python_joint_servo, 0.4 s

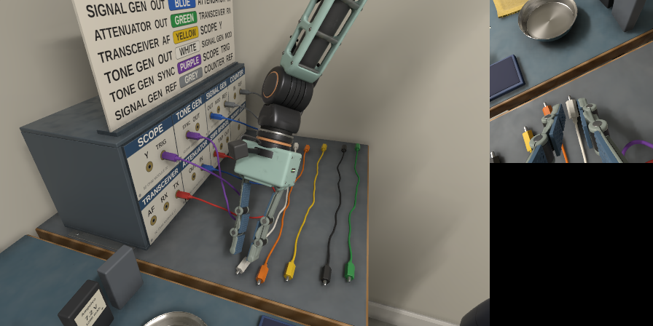R joints 7 47 17 110 38 30 -126, 469 189 46, -5 50 -87, 99 10 1, 23. Torso joints 443. Camera 235 477 440, 54 -67 -51, -79 -62 -3
arm.servo_j([0.125, 0.826, 0.288, 1.922, 0.659, 0.522, -2.195])
arm.gripper.move(0.023)
torso.move(0.443)

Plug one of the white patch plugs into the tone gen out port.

arm.servo_j([0.136, 0.888, 0.302, 1.906, 0.657, 0.477, -2.228])
arm.gripper.move(0.000)
